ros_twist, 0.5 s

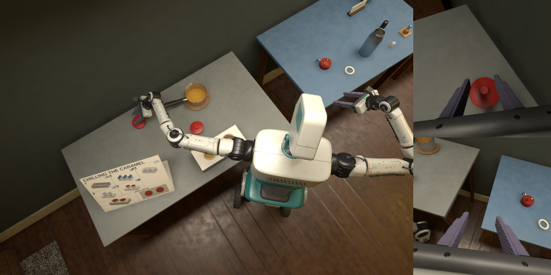R 432 -251 264, 42 52 -75, 78 -63 0, 64. L 231 894 74, -27 61 -74, 91 41 1, 56. Base. Camera -332 214 1630, 31 13 -94, 18 -98 -8

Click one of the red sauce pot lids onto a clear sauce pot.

right_twist: {linear: {x: 0.000, y: 0.000, z: 0.000}, angular: {x: 0.00, y: 0.00, z: 0.00}}
right_gripper: {position: 0.064}
left_twist: {linear: {x: -0.001, y: -0.001, z: -0.010}, angular: {x: -0.03, y: 0.01, z: 0.06}}
left_gripper: {position: 0.056}
cmd_vel: {linear: {x: 0.000, y: 0.000}, angular: {z: 0.000}}
